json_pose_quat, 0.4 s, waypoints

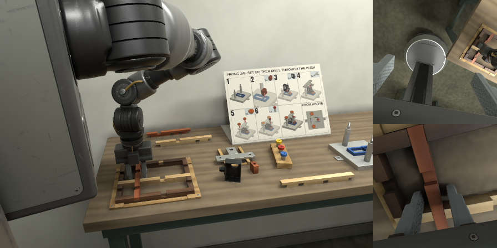R 414 -289 15, 0 0 -100, -24 -97 0, 34. L 457 -5 480, 0 0 -100, 0 -100 0, 110. Base. Camera -330 -188 525, 85 -32 -41, -37 -93 -5
{"right": {"position": [0.414, -0.289, 0.015], "rotation": [0.000, 0.992, -0.123, 0.002], "gripper": 0.034}, "left": {"position": [0.457, -0.005, 0.480], "rotation": [0.000, -1.000, 0.000, 0.000], "gripper": 0.110}, "base": [0.000, 0.000, 0.000]}

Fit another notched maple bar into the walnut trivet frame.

{"right": {"position": [0.437, -0.314, 0.077], "rotation": [0.000, 0.977, -0.212, 0.003]}}
